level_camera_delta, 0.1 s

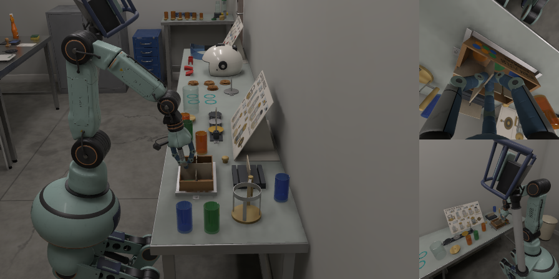R -98 790 1378, 20 98 -1, -1 1 100, 0, tips 0 -10 146, 5 4 146, -5 4 146. Base. Camera 878, -1 45 89, 100 1 0

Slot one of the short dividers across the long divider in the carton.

R500513500500500500515t500518489i478487483m523487482
